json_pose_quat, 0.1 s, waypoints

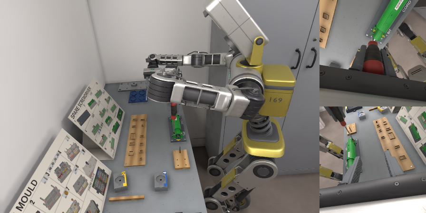R 544 -189 191, -21 86 -47, 97 24 0, 50. L 359 38 175, 0 0 -100, -81 -58 0, 29. Base. Camera 128 903 758, 28 -81 -52, -96 -29 -7
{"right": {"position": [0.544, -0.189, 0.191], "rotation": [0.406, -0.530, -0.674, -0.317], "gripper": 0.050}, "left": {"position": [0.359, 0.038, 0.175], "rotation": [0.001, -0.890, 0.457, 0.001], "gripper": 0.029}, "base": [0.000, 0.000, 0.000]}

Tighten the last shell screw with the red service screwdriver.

{"right": {"position": [0.544, -0.188, 0.192]}, "left": {"position": [0.359, 0.038, 0.180], "rotation": [0.001, -0.967, 0.253, 0.001], "gripper": 0.022}}
